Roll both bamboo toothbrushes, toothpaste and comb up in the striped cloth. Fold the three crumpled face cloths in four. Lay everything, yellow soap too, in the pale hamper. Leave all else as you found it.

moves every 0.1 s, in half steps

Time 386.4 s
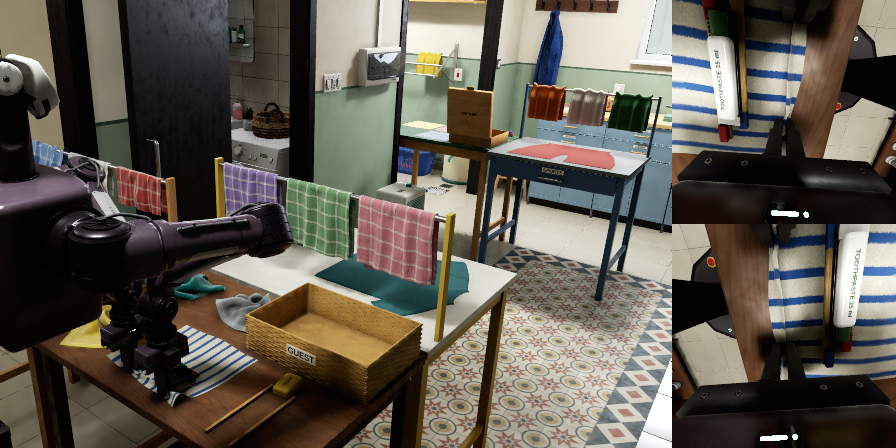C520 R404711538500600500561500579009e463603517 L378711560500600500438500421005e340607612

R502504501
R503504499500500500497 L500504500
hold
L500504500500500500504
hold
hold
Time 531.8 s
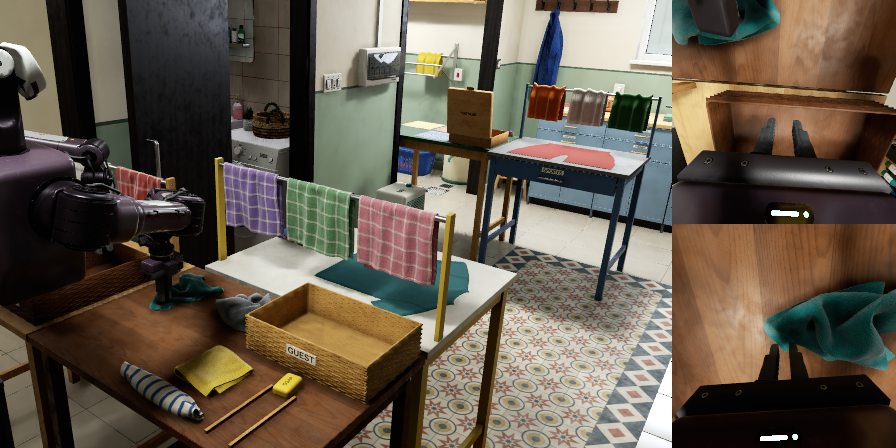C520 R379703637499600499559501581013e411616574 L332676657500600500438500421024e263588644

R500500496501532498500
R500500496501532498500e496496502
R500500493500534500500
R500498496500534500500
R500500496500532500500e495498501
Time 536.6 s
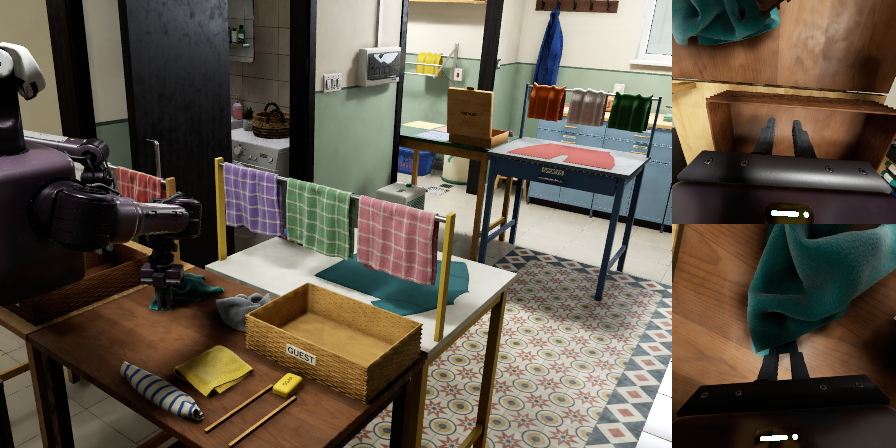C520 R379710637499600500600501497015e409618574 L332676657500600500438500421024e263588644

R502504497498500499496
hold
hold
hold
R503506495501500498497
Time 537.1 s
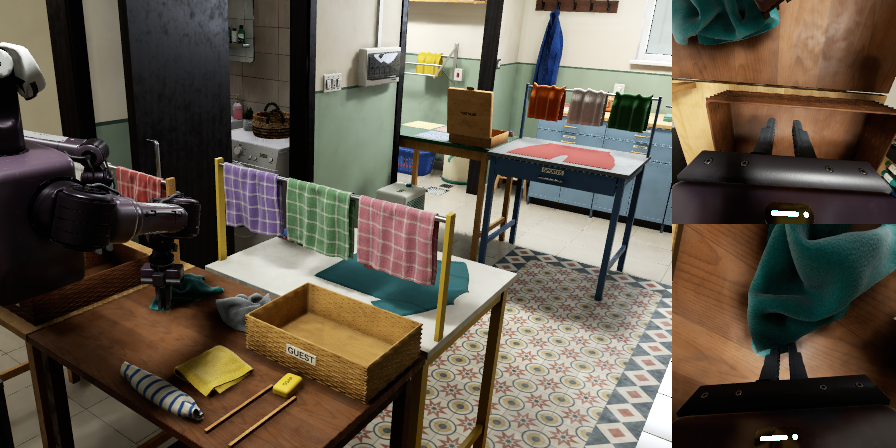C520 R379710637500600499600500497012e409618574 L332676657500600500438500421024e263588644

R503506495501500498505
R503504495
hold
R501506494500502500504
hold
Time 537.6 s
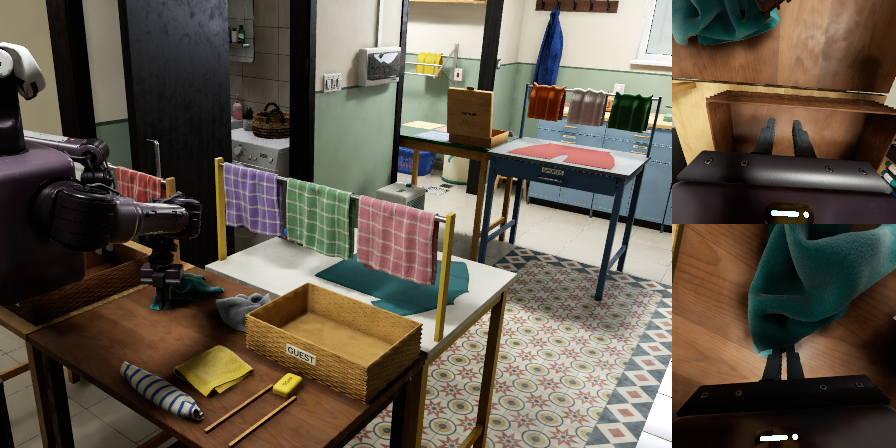C520 R379710637500600500600500497007e409618574 L332676657500600500438500421024e263588644

hold
R503504495
R503504495498500499490
R501506494
hold
R500506496500500500500
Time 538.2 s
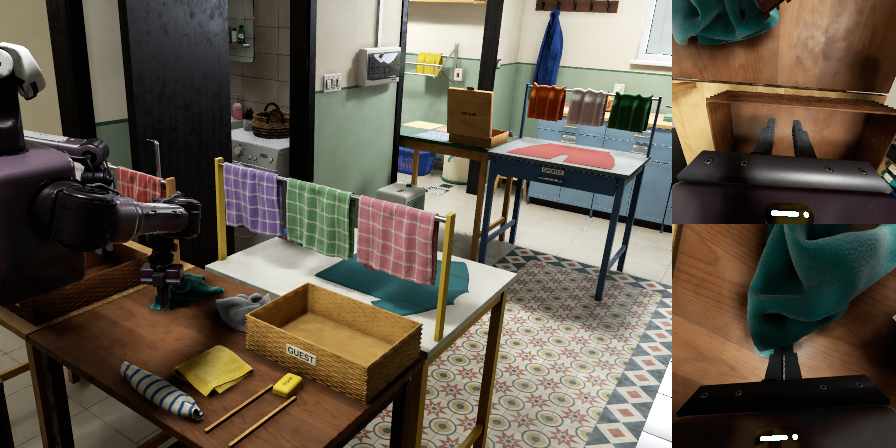C520 R379710637500600500600500497002e409618574 L332676657500600500438500421024e263588644

hold
R501504494
hold
R500506496
hold
hold
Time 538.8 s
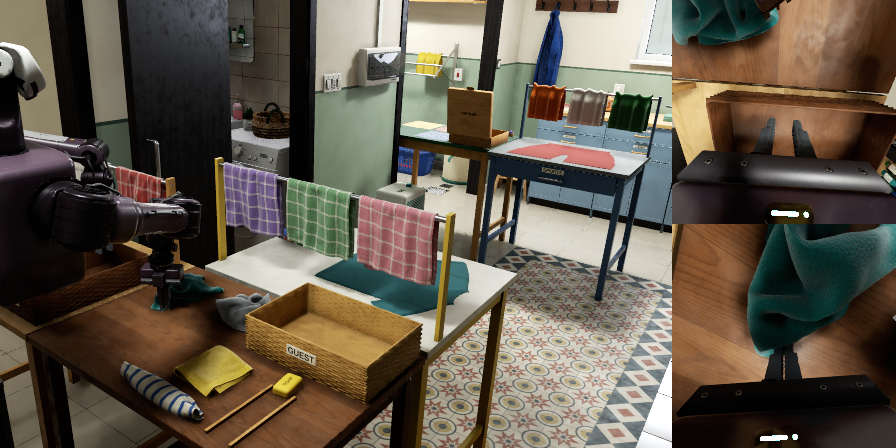C520 R379710637500600500600500497002e409618574 L332676657500600500438500421024e263588644

R501494494
R501490491
R500488493
R501484494
R501480491
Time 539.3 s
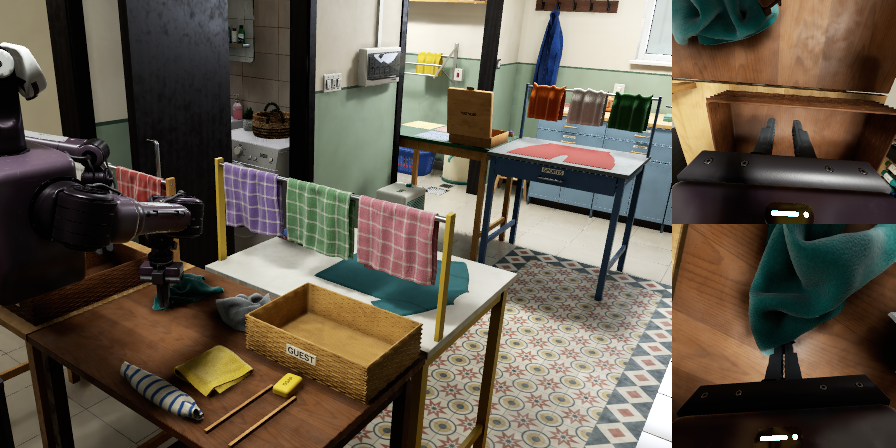C520 R379708636500600500600500497002e411617574 L332676657500600500438500421024e263588644

R501480491500498500500
R504472486500488500500e514478499
R506462478500478500500e527460497
R510456476500474500500e531454495
R508456475499472502500e525456496
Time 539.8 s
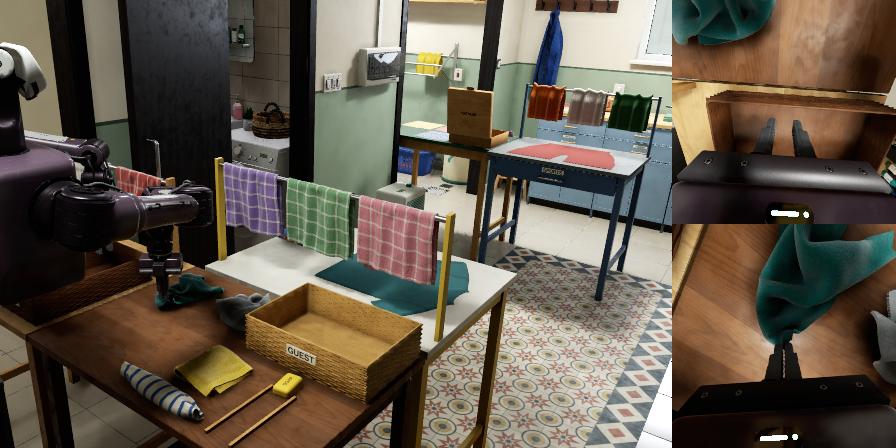C520 R380699633500600500599500511002e417609572 L332676657500600500438500421024e263588644

R507456476499472502500e520452498
R507456476500472500500e519450495
R508456475500472500500e518446492 L499500497
R510458476500474500500e515446490
R512456472500474500500e516446488
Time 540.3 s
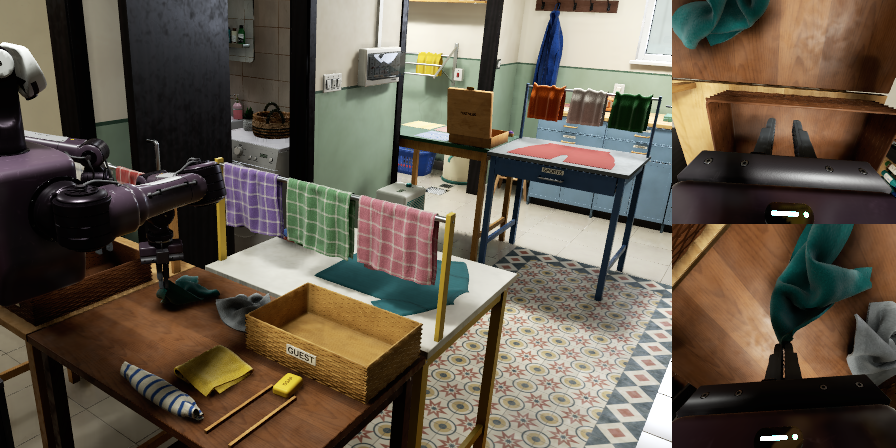C520 R383688627500600500593500537002e424595570 L332676657500600500438500421024e263588644

R514454469500472500500e515446486
R516454468500474500500e516440481
R516456468500474500500e512440479
R516454468500474500500
R516454468499474502500
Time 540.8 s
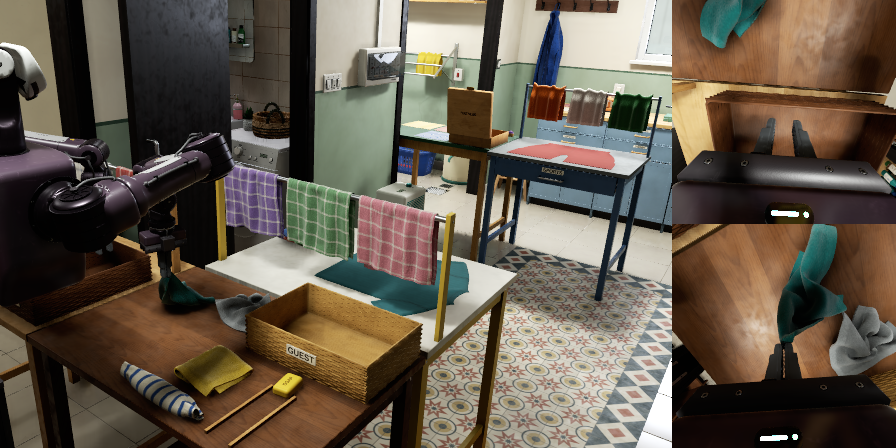C520 R386676619500600500582500557002e430579564 L332676657500600500438500421024e263588644

R516454468497472501500
R515454470498472499500
R515454470500474500500e510454471
R515458470500476500500e504446470
R509474480500486500500e499466481
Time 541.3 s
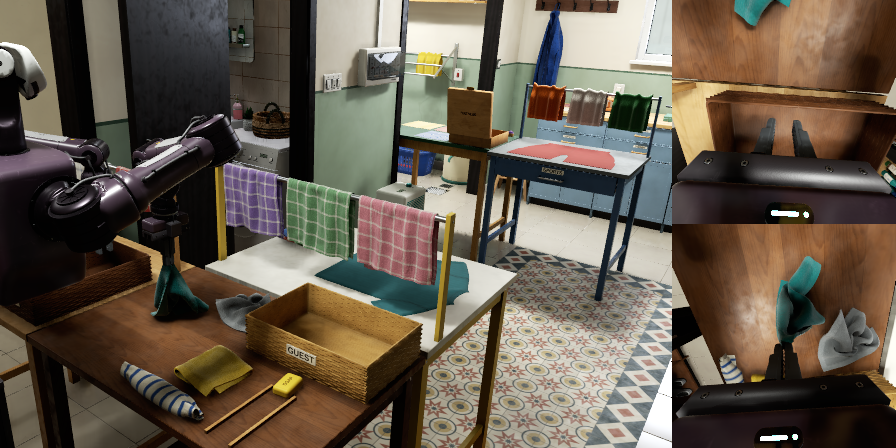C520 R391663611500600500563500577002e434567555 L332676657500600500438500421024e263588644

hold
R501498498500498500500
R501500498
hold
hold
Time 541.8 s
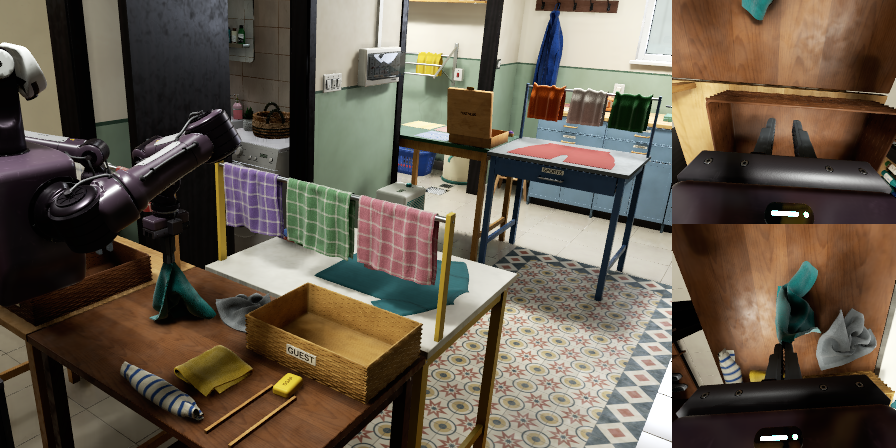C520 R392662610500600500562500579002e433566554 L332676657500600500438500421024e263588644

hold
R499496497
R499494497
R499490497e498492503 Le505492503
R502484497e500486504 L499500497e507486504
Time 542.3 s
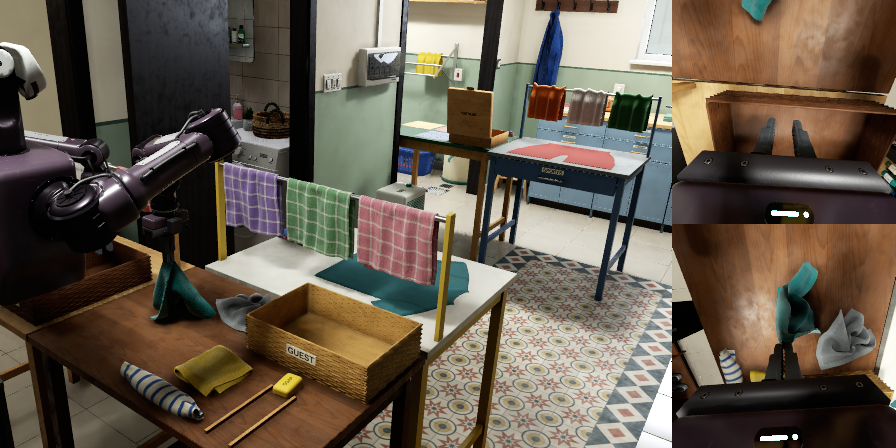C520 R392661610500600500562500579002e433565554 L332676657500600500438500421024e263587644

R502480497e500482504 Le509484505
R500478496e498480503 Le509484505
R499474497e498476503 Le509482505
R499468497e498472503 Le510478506
R499464497e499468502 Le512476507
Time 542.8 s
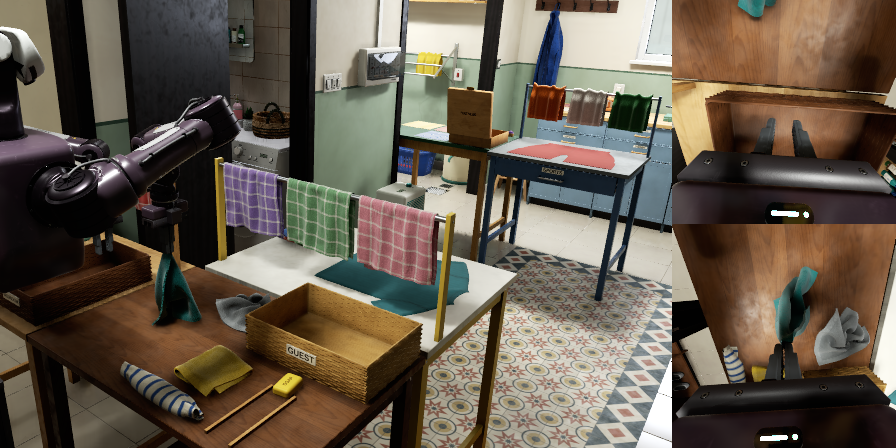C520 R392654610500600500562500579002e434558554 L332676657500600500438500421024e264582645

R500462496e499464502 Le513474505
R500460496e499462502 Le515472506
R502460497e498462503 Le515472506
R501458498e498460503 Le515472506
R499456497e498458503 Le517472507
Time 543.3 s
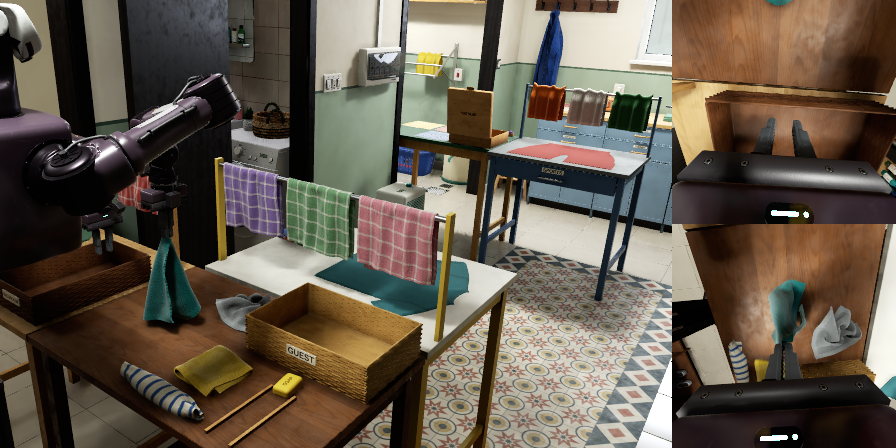C520 R392643610500600500562500579002e434547554 L332676657500600500438500421024e267574646

R499456497e498458503 Le517472507
R500456496e498460503 Le519472507
R500458496e499460502 Le519472507
R500458496e498462503 Le518474506
R500460496e498462503 Le518476506
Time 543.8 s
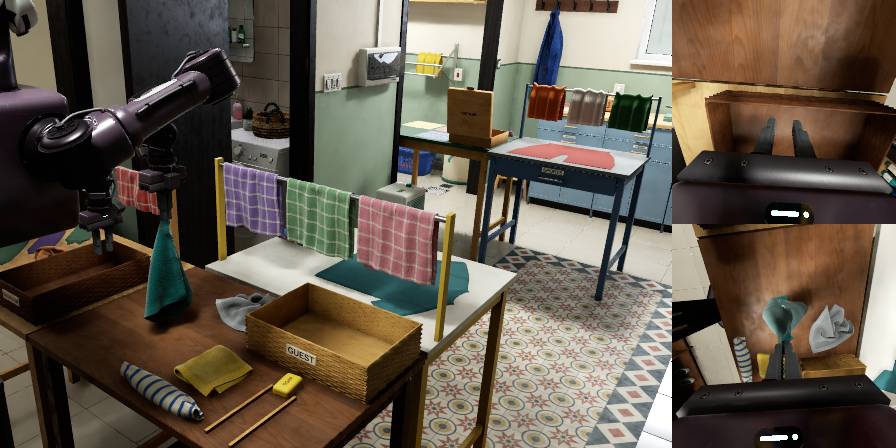C520 R392631610500600500562500579002e434535554 L332676657500600500438500421024e271566648

R499462497e498464503 Le518478506
R499466497e498468503 Le516480505
R499468497e498472503 Le516484505
R500472496e499476502 Le514486504
R500476496e499480502 L501496498e512488503
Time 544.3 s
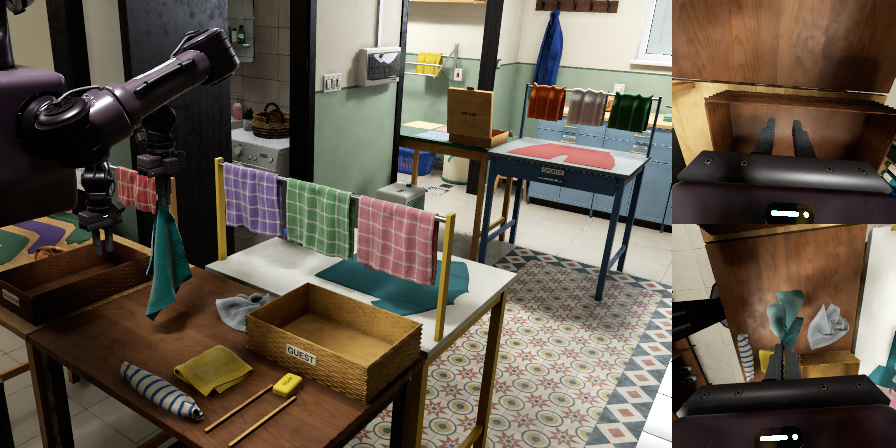C520 R392622610500600500562500579002e434526554 L332676657500600500438500421024e274561649

R502480497e498484503 Le511490502
R502486497e498488503 L500496496
R500490496
hold
R499496497
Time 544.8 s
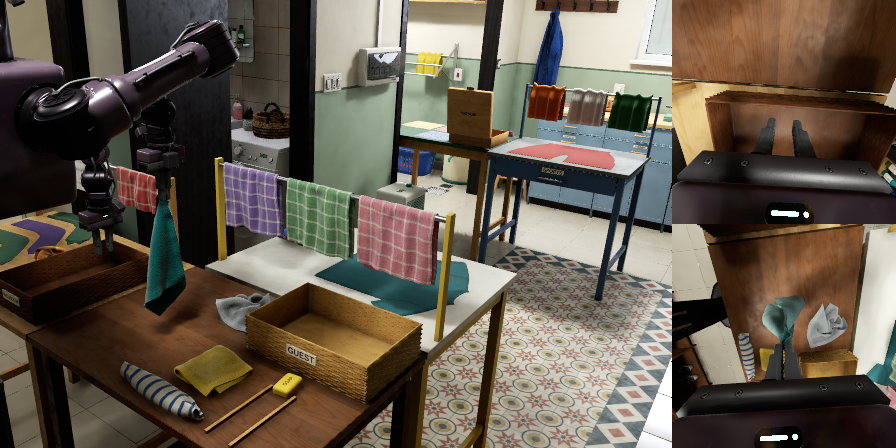C520 R392619610500600500562500579002e434523554 L332676657500600500438500421024e275559649

hold
hold
hold
hold
hold
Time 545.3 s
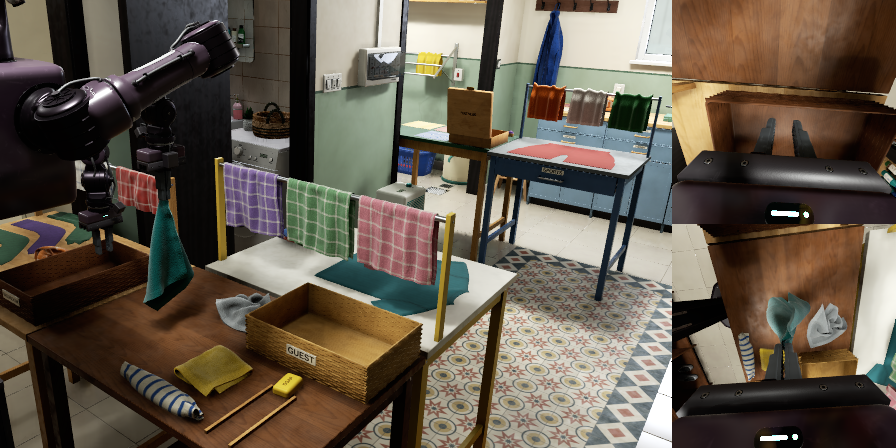C520 R392619610500600500562500579002e434523554 L332676657500600500438500421024e275559649

hold
hold
hold
hold
hold
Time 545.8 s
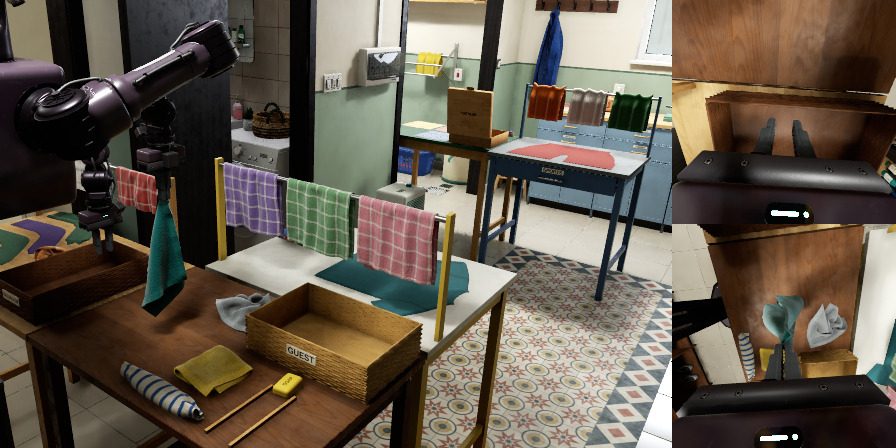C520 R392619610500600500562500579002e434523554 L332676657500600500438500421024e275559649

hold
hold
hold
hold
hold
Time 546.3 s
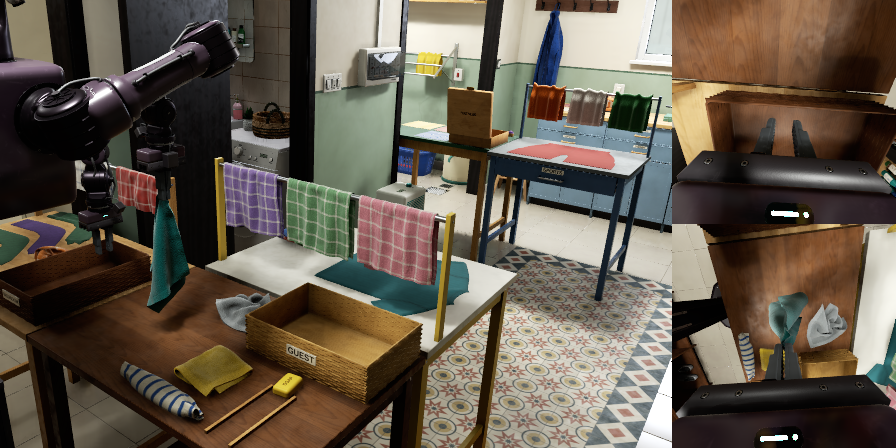C520 R392619610500600500562500579002e434523554 L332676657500600500438500421024e275559649

hold
hold
hold
hold
hold
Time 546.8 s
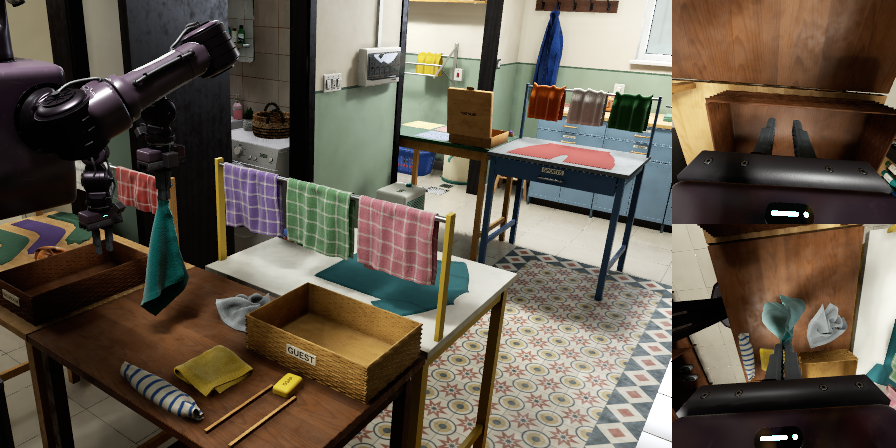C520 R392619610500600500562500579002e434523554 L332676657500600500438500421024e275559649

hold
hold
hold
hold
hold
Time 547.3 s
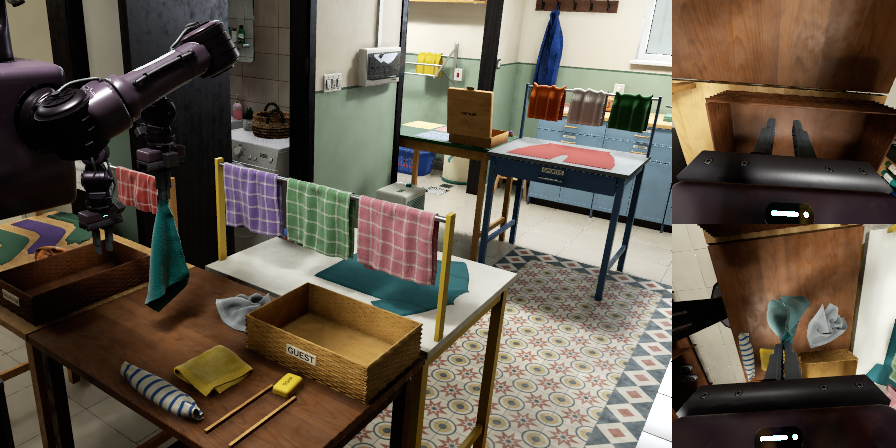C520 R392619610500600500562500579002e434523554 L332676657500600500438500421024e275559649

hold
hold
hold
hold
hold
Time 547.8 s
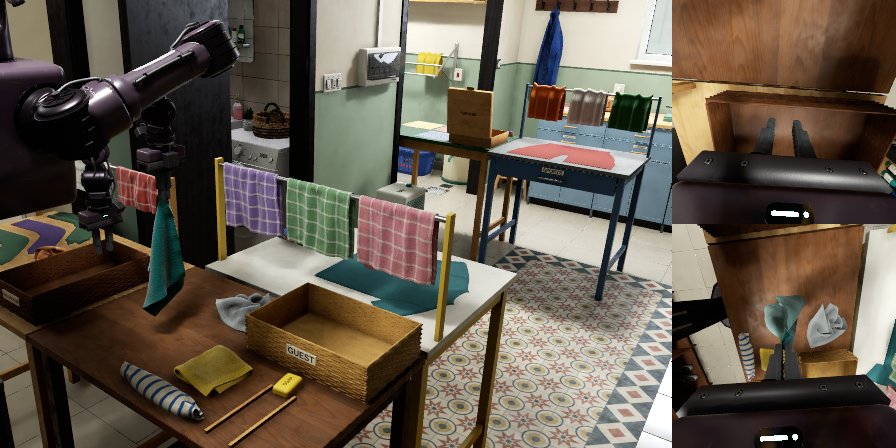C520 R392619610500600500562500579002e434523554 L332676657500600500438500421024e275559649

hold
hold
hold
hold
hold
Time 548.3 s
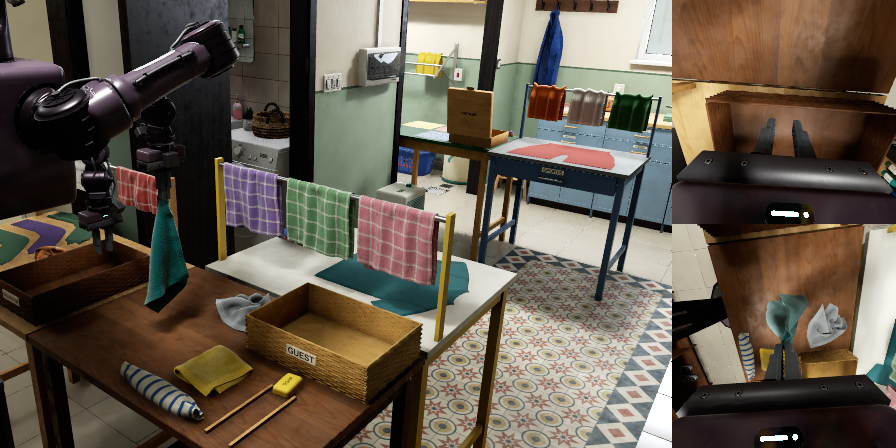C520 R392619610500600500562500579002e434523554 L332676657500600500438500421024e275559649

hold
hold
hold
hold
hold
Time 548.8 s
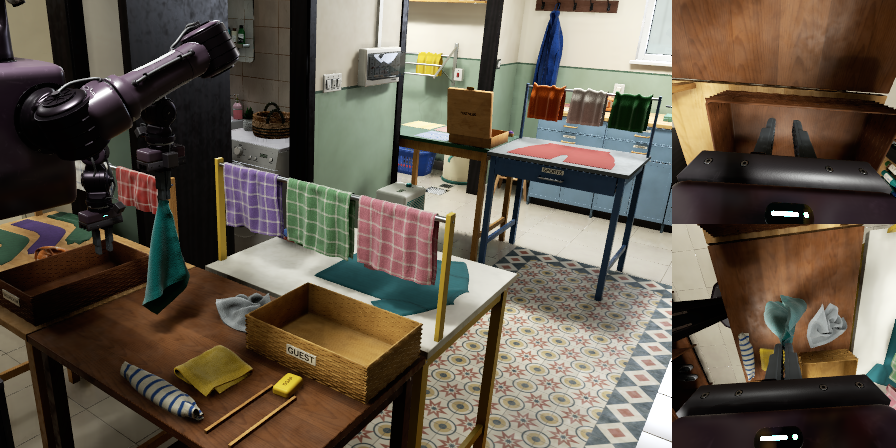C520 R392619610500600500562500579002e434523554 L332676657500600500438500421024e275559649

L508494491491500488503
L514490485481500477505
L515490483478500474500
L516490481479500472508
L518488481479500472500
